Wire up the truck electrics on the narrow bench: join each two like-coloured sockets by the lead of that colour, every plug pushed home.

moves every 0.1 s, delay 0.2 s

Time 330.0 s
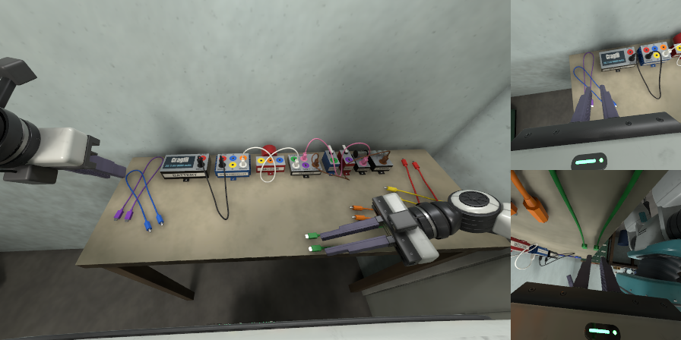C549 R540608283410542491510500401021e640542237 L426581312498589546600500505021e367528236 E498550

R496511500
R498508500
R499505500
hold
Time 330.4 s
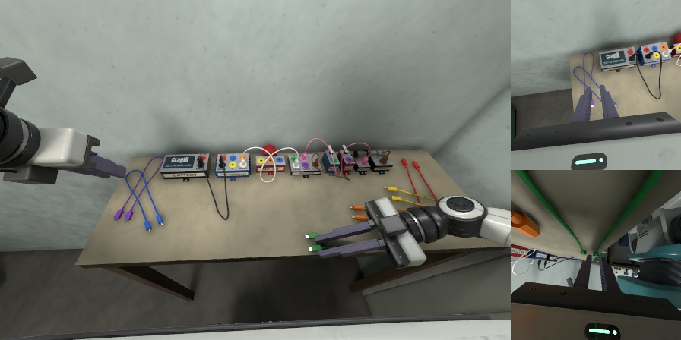C549 R538613283410542491509499400021e639545240 L426581312498589546600500505021e367528236 E498550

hold
R500500500500500500479
hold
hold
hold
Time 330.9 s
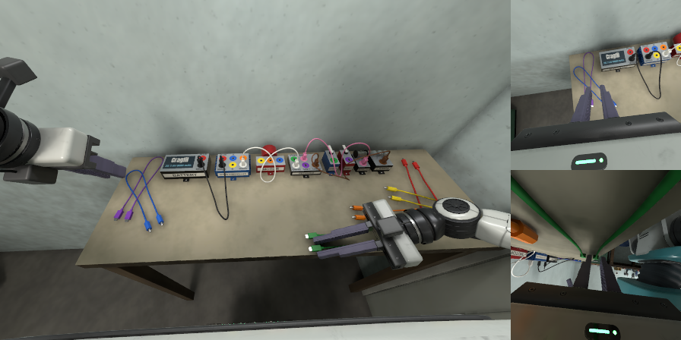C549 R538614283410542491509499400021e639546240 L426581312498589546600500505021e367528236 E498550

hold
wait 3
R500492500
R501483500
R500476499
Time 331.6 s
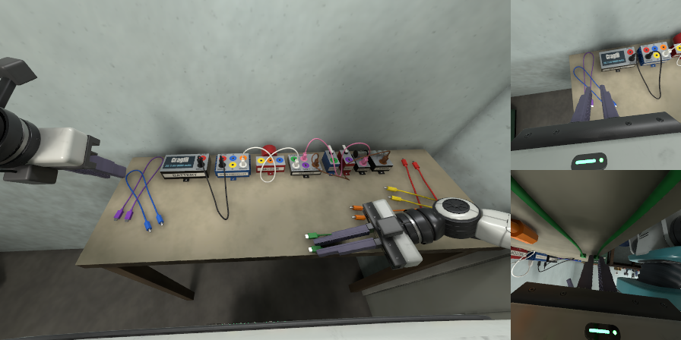C549 R538614283410542491509499400012e639546240 L426581312498589546600500505021e367528236 E498550

R500475500
R500484500
hold
hold
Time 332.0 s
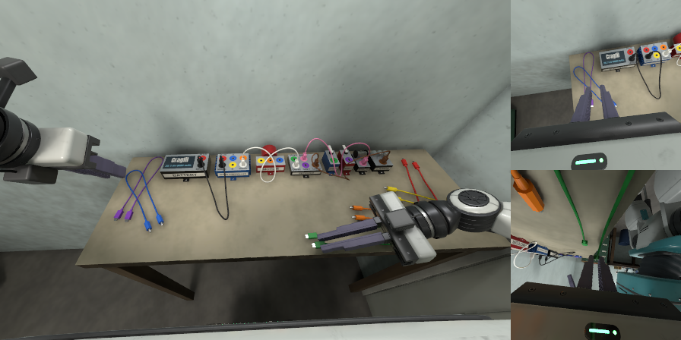C549 R538605283410543491509499400012e640542237 L426581312498589546600500505021e367528236 E498550

hold
R504496508501500492500
R508492516502500484500
R511489522502500478500
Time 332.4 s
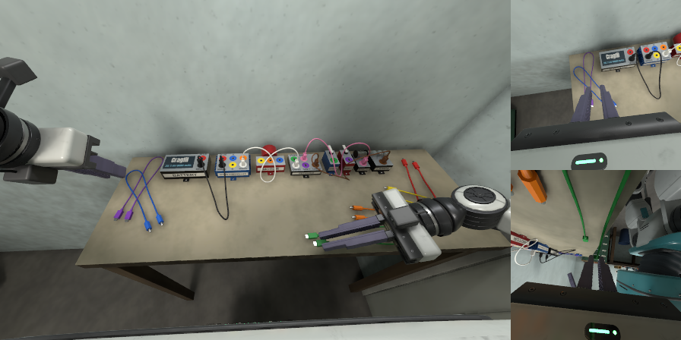C549 R538604283410542491509499400012e640541236 L426581312498589546600500505021e367528236 E498550

R513487525502500475500
R515488528502501473500
R516490529502502473500e490503540
R517492530502502473500
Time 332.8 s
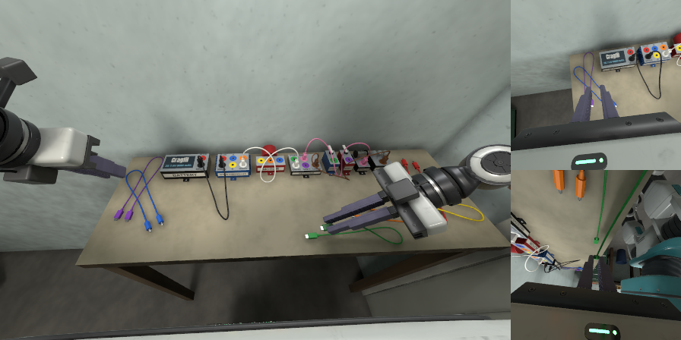C549 R542599292427568493510500400012e640541240 L426581312498589546600500505021e367528237 E498550

R517495530502501473500
R516498530502501473500
R516499530502501473500
R516500530502501473500
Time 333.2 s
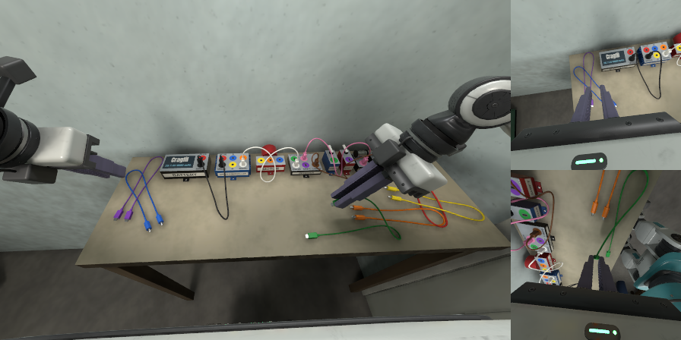C549 R550595305460592496508499400012e634542259 L426580312498589546600500505021e367528237 E498550

R515501531502501473500
R514500531501501473500e461486542
R513499531501500473500e458478537
R512499532502500474500e458473531
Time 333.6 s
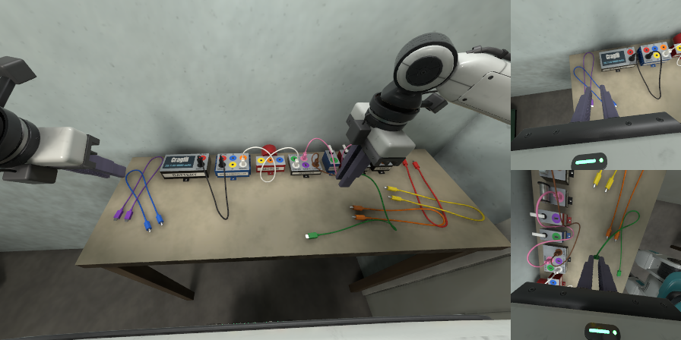C549 R556595319500600500506500400012e620540280 L426580312497589546600500505021e367528237 E498550

R512500531502500477500e458472525
R511505529501500486500e471482515
R509511524e488497506
R506515514e496505503
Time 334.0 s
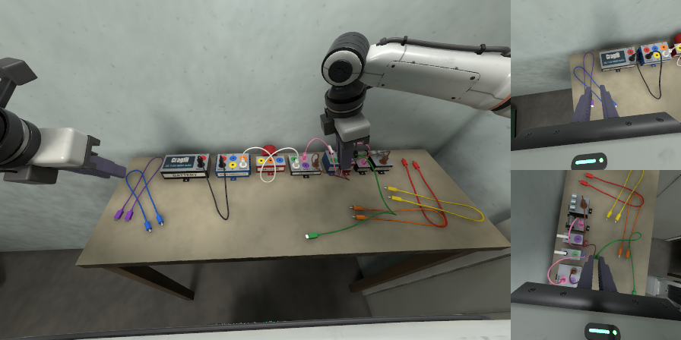C549 R562594333538593501505499400012e601529294 L426581312497589546600500505021e367528236 E498550

R502516504
R499511501
R498506502
R496503505
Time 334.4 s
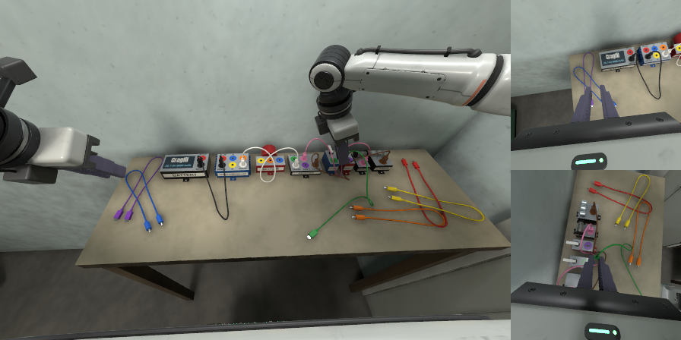C549 R564600340542591501505499400012e597529296 L426581312498589546600500505021e367528236 E498550

R495501508
R494499509
R494499509
R494500509
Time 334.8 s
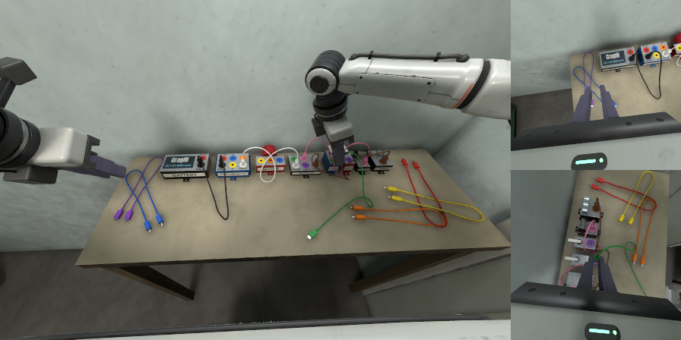C549 R563602342541591501505499400012e595530297 L426581312498589546600500505021e367528236 E498550

R495500508
R497500504
hold
hold
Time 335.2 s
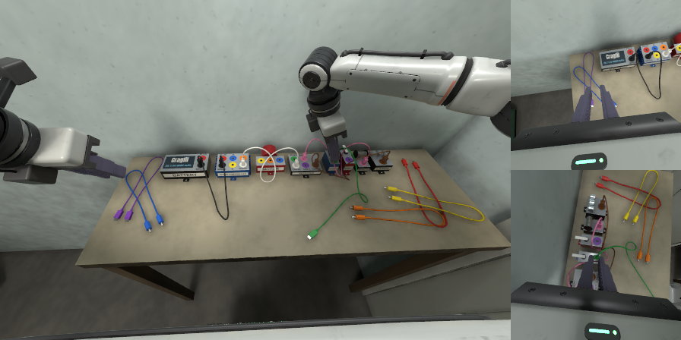C549 R560601346541591501505499400012e591531299 L426581312498589546600500505021e367528236 E498550

R500501500501500499500
R500502500501500497500
R501503500
R502504500
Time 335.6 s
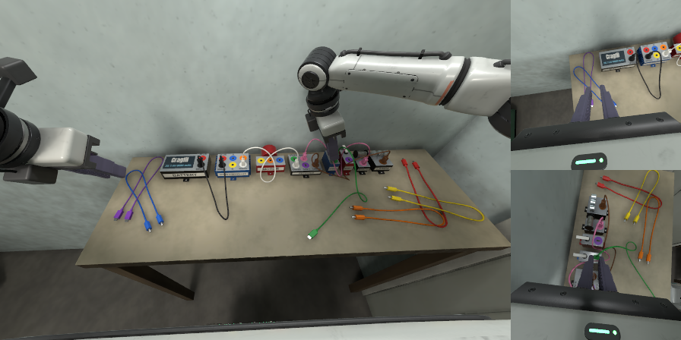C549 R560601346542591502505500400012e591531299 L426581312498589546600500505021e367528236 E498550

R501504500
R500504500
R500506500
R501508500
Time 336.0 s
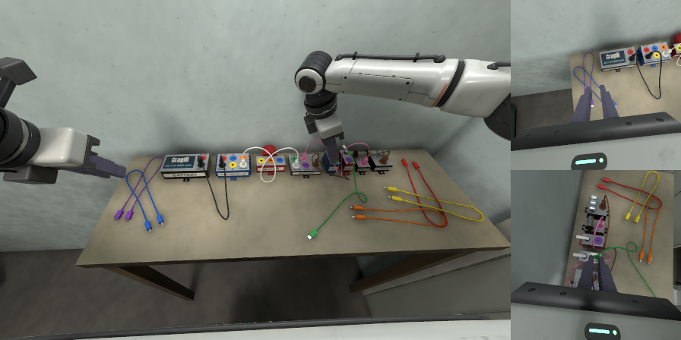C549 R560602346544590503505501400012e590531299 L426581312498588547600500505021e367528237 E498550

R501512499
R501517500
R501516500
R500512500
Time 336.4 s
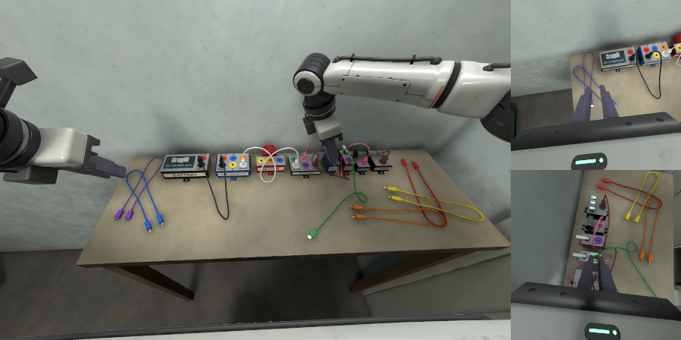C549 R560603346545589503505501400012e590532300 L426581312498588547600500505021e368528237 E498550

R500506500
R500501500
R500499500
hold
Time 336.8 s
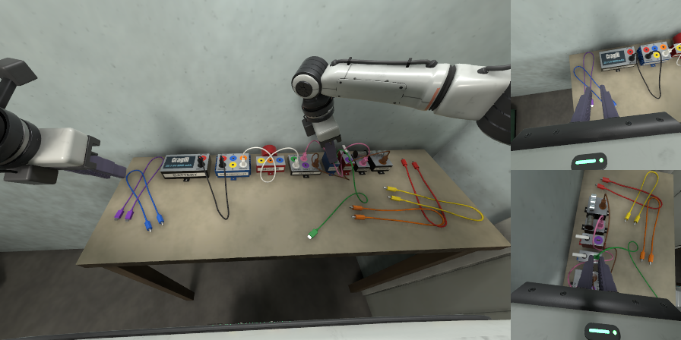C549 R560604346545589503505501400012e589532300 L426581312498588547600500505021e367528237 E498550

hold
hold
R500499500500500500510
R500499500500500500506
hold
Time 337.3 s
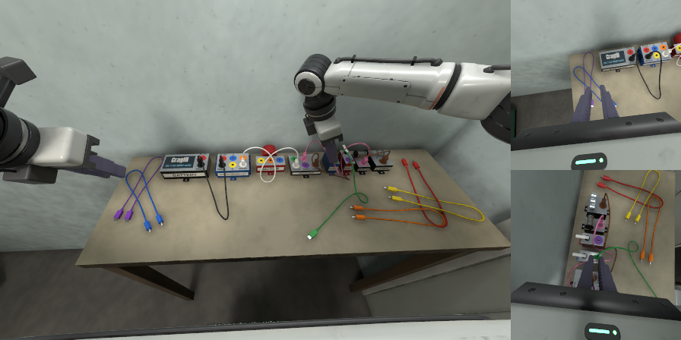C549 R560604346543590502505500400012e590532299 L426581312498589546600500505021e367528236 E498550

hold
hold
hold
R500499500
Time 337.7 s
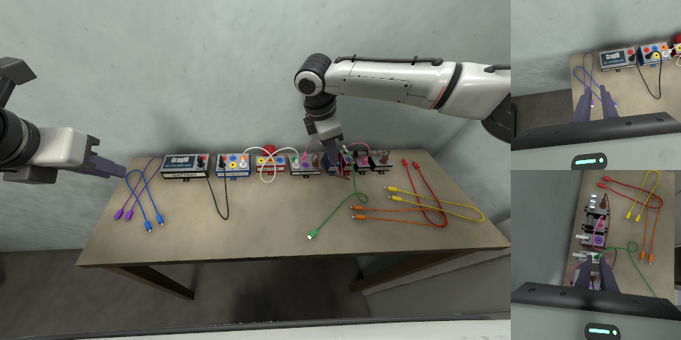C549 R560603346543590502505500400018e590532299 L426581312498589546600500505021e367528236 E498550

R497493500
R493484499500499501500e497488500
R490473499500497506500
R488467497499495512500
R489473488497493518500
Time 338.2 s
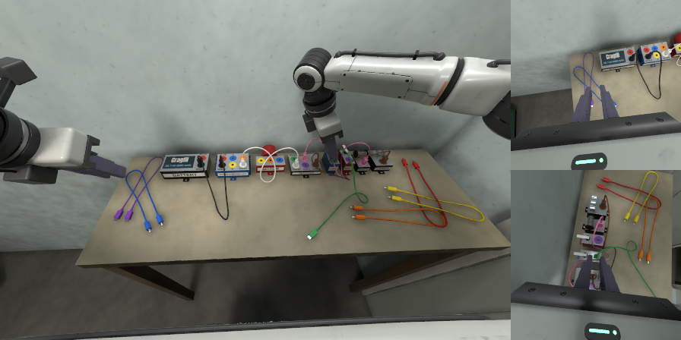C549 R559600346543590503506500400018e590530299 L426581312498589546600500505021e367528236 E498550

R490483478496491522500
R491494470496490524500
R490503465495489525503
R490508464493489525500
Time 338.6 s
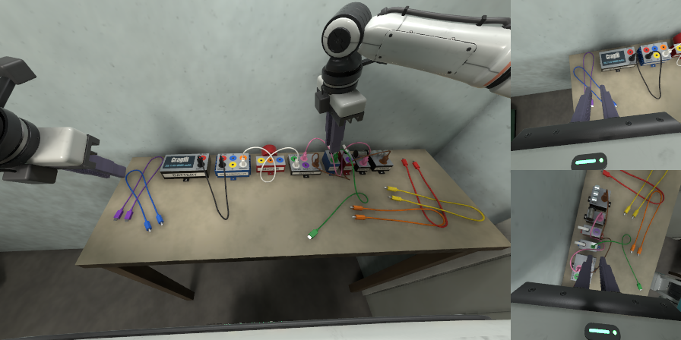C549 R554588341519598503516500401018e601526294 L426581312498589546600500505021e367528236 E498550

R490510464492490524500
R490511464491490524500e529518471
R490511464490489524500e524516473
R490512465490489523500
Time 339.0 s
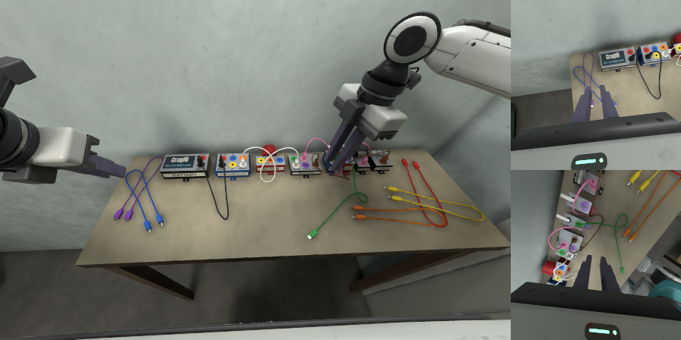C549 R550591325482598494532500405021e619534281 L426580312498589546600500505021e367528236 E498550

R491513465489490522500
R491512465487490522500
R491513467487489522500
R490517469487489521500
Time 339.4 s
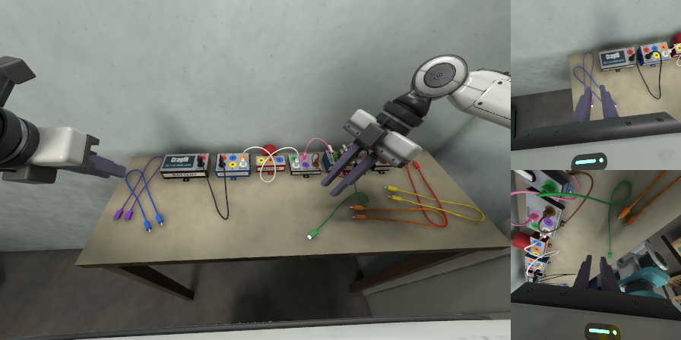C549 R546596309452584475547500412021e628541270 L426580312498589546600500505021e367528236 E498550

R491520472487490519500
R492520481490493514500
R494517491494496508500
R497510496497498503500
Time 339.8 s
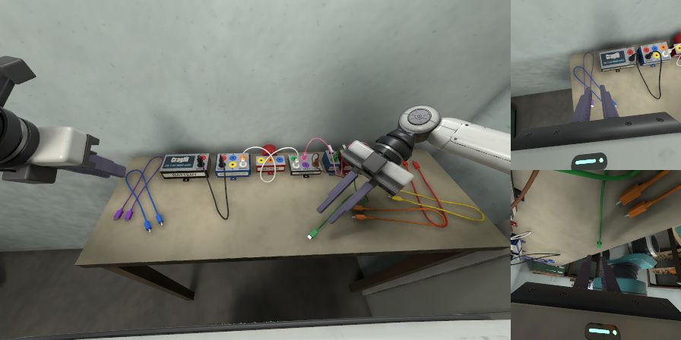C549 R542603296435558451560500420021e628551268 L426580312498589546600500505021e367528236 E498550

hold
hold
hold
R498507500500500499500
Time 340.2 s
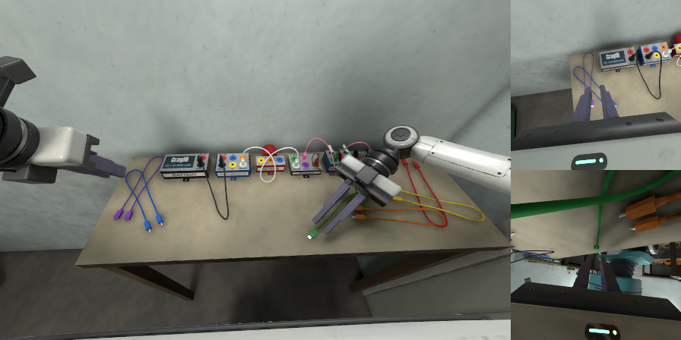C549 R540607293433550445563500422021e626555269 L426580312498589546600500505021e367528236 E498550

R496513499
R496513498
R497511499
R498508500
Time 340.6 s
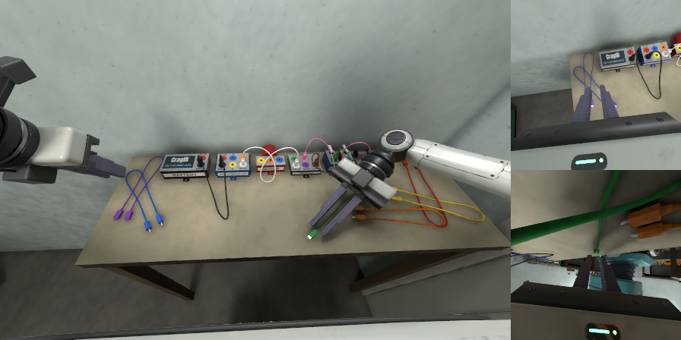C549 R539611293433550445563500423021e625556270 L426580312498589546600500505021e367528236 E498550

R499505500
hold
R500501499
R500500500500500500479
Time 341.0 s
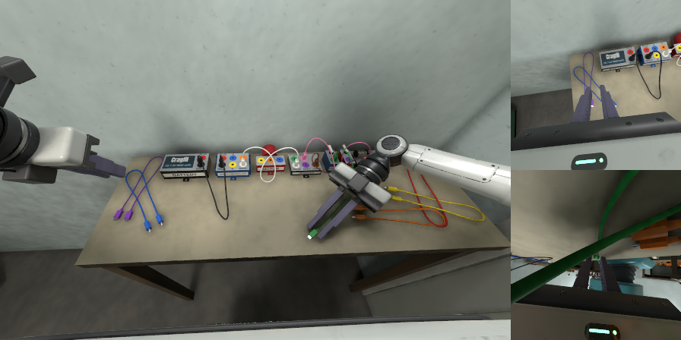C549 R538614293433550445563500422021e624558270 L426580312498589546600500505021e367528236 E498550

hold
R500500500
hold
hold
hold
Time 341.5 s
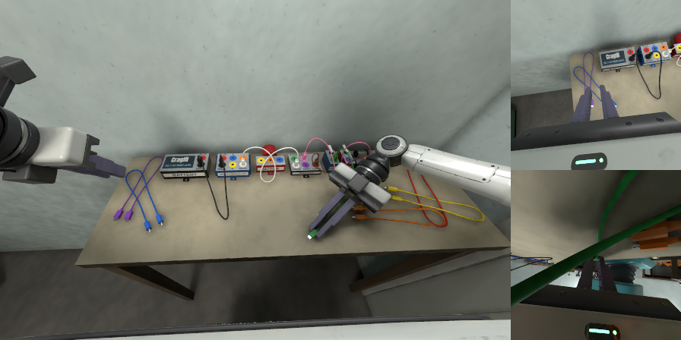C549 R538614292433550445563500422012e624558270 L426580312498589546600500505021e367528236 E498550

R500492500
R500483500e504490498
R500476500e504488499
R500475500e504490498
R500484500
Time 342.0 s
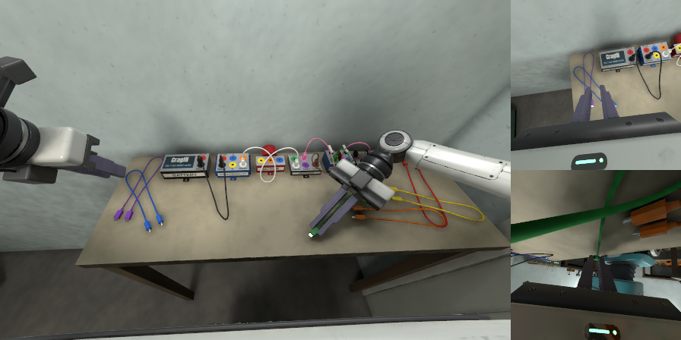C549 R538609292433551446563500422012e625556270 L426581312498589546600500505021e367528236 E498550

hold
hold
hold
R499495507504503494500
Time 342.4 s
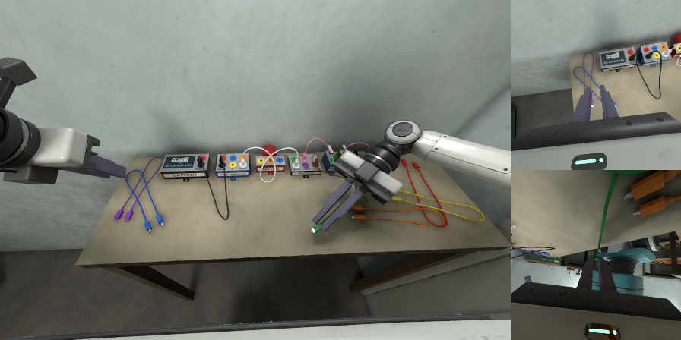C549 R538604292433551445563500422012e626553270 L426581312498589546600500505021e367528236 E498550

R498490515509507488500
R498486521513509484500
R498485523513510481500
R498484525513511480500
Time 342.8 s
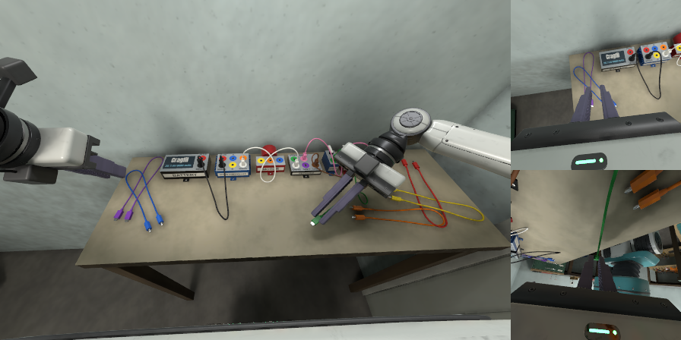C549 R538601297437563455558500418012e627550269 L426581312498589546600500505021e367528236 E498550

R498484525513510480500
R498485525512510479500
R498486525511511478500
R498487526510511478500e474474528
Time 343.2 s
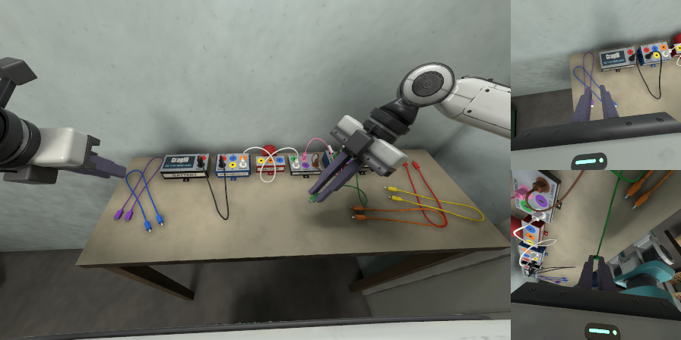C549 R537594308455587479545501411012e626541273 L426581312498589546600500505021e367528237 E498550

R498488527510510478500
R499490528509510478500
R499492529508510477500
R499495530508510477500
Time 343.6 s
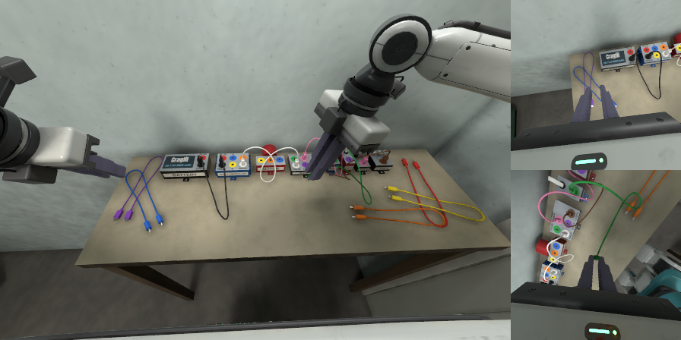C549 R536588319485599498531503405012e615531285 L426580312498589546600500505021e367528237 E498550

R499497530508510477500
R499498530507510476500
R499498531506509476500e439482516
R500500534505508479500e439484511
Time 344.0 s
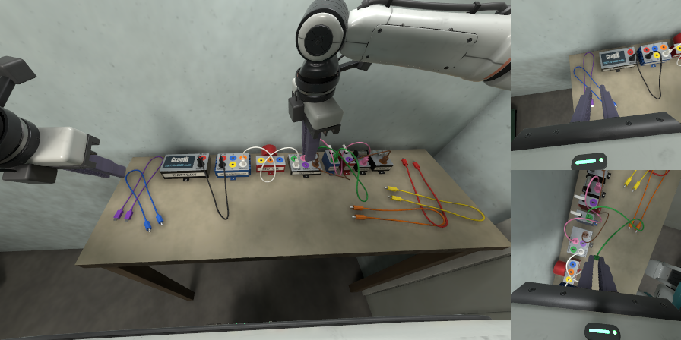C549 R535586333521597509517506402012e594522296 L426580312497589546600500505021e367528237 E498550

R500504535503507483500e443492506
R500518530502504490500e459504504
R500532523e479515504
R501537512
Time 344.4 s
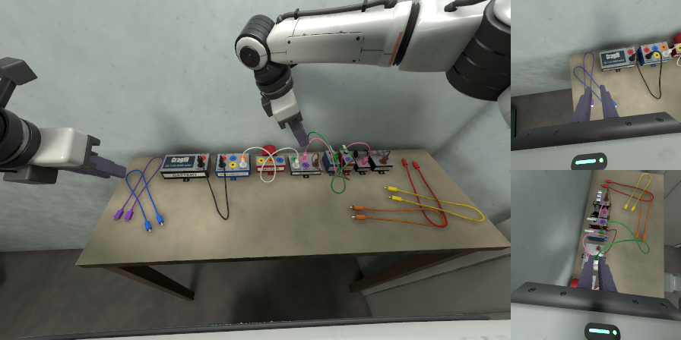C549 R535587347550586510506508400012e567517302 L426581312497589546600500505021e367528237 E498550

R501534504
R500526501
R500519499
R500512499
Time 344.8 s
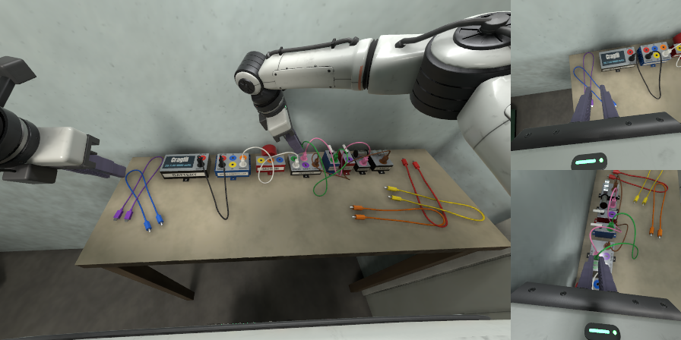C549 R535601352550586511506509401012e561524303 L426580312498589546600500505021e367528236 E498550

R500506499
R496503499
R493501500
R492500500
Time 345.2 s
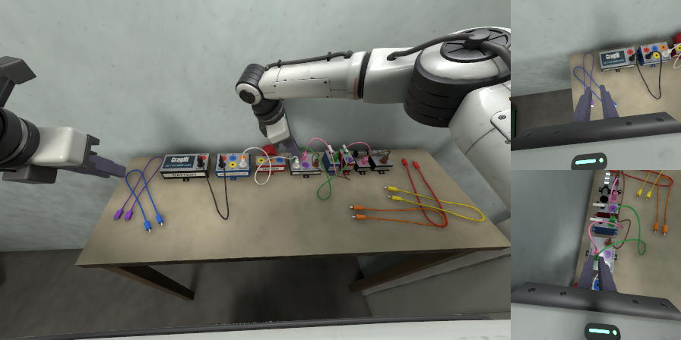C549 R535605352550586511507509401012e561527304 L426580312498589546600500505021e367528236 E498550

R493500499
hold
R499500500
hold
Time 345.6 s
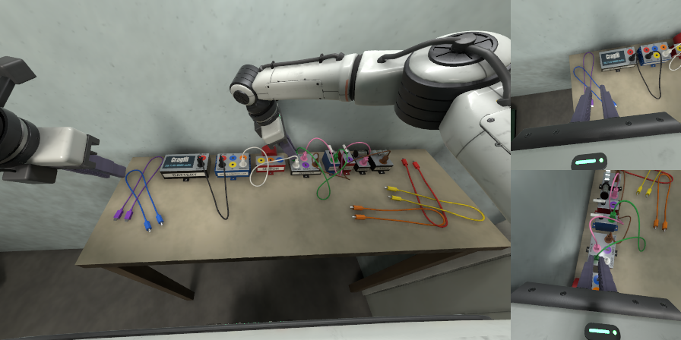C549 R532606351550586511507508401012e558528304 L426580312498589546600500505021e367528236 E498550

hold
R499500500500500501500
R499501501499500503500
R501502501
R502503501
R501503500
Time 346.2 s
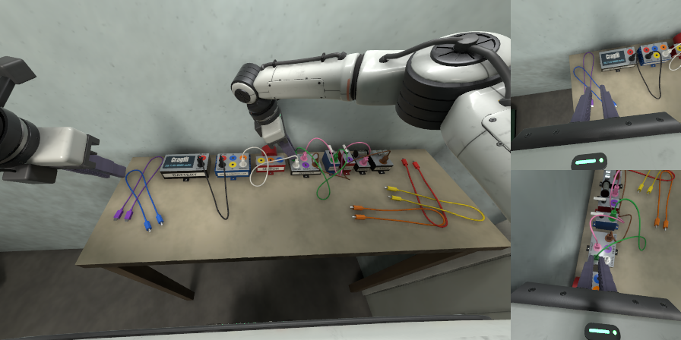C549 R532606352548587510506508401012e559528304 L426580312498589546600500505021e367528236 E498550

R501504500
R500505500
R500507500
R501512501
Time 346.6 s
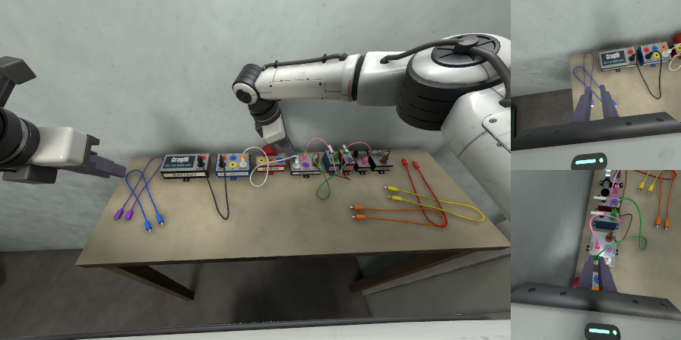C549 R532606352548587510506508401012e559528304 L426580312498588547600500505021e367528237 E498550

R501516501
R501516501500499501500
R501513501 L501501502
R500505501e502497500
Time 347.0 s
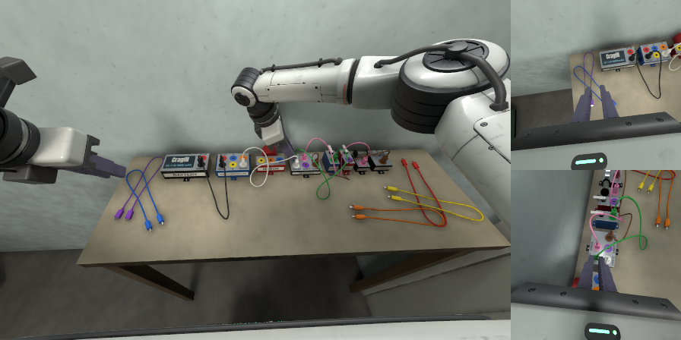C549 R532608352549586510506508401012e558530305 L426580312498588547600500505021e368528237 E498550

R500500500
R500498500
hold
hold
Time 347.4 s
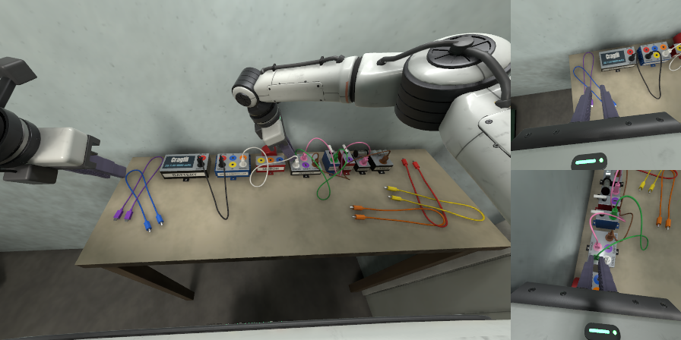C549 R532608351548587510507508401012e558528304 L426581312498589546600500505021e367528236 E498550

hold
R500498500500500500510
R500498500500500500504
hold
hold
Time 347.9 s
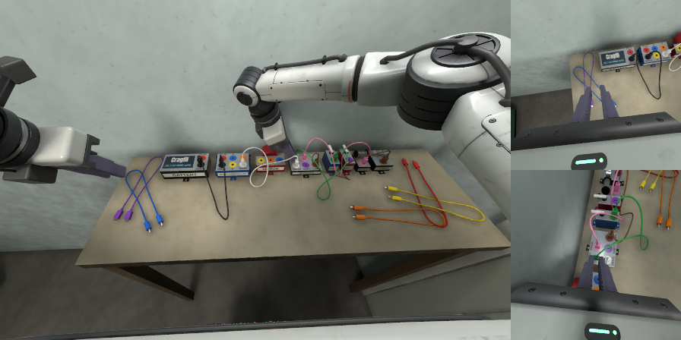C549 R532608351547588510507508401012e559528304 L426580312498589546600500505021e367528236 E498550

R499499499 L500499500
R497493499 L499491500501500500500
R493485499 L498480501503500500500
R488474497499500501500 L497467501504500500500
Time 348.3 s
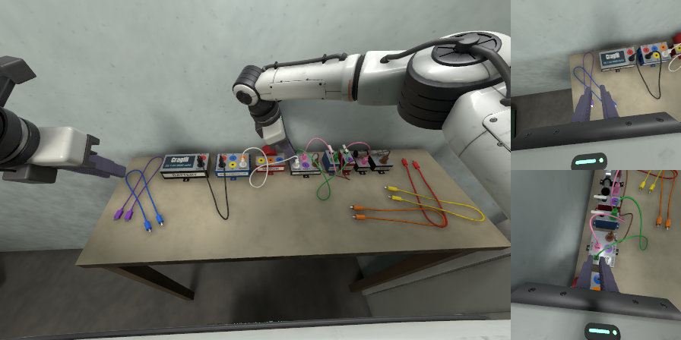C549 R531607351548587510507508401016e559528304 L426580312498588547600500505021e367528237 E498550

R486465492498500503500 L497457501505500500500
R490465478497500506500 L497452501505500500500
R497471462496500508500e530476495 L497453501505500500500
R501480451496500508500e538479493 L497462501504500500500
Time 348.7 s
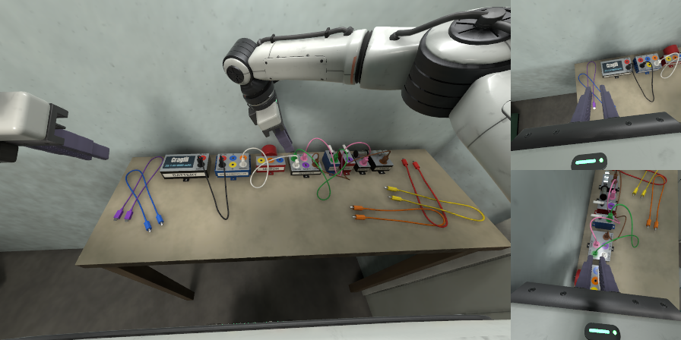C549 R526594349545589509507507400016e558523303 L425564312498585552600500505021e367526235 E498550

R502488447496500508505e537486493 L498473501503500501500
R502493455496500507500e529489493 L499485501
R502496467496500505500e518486492
R500498482e508489494
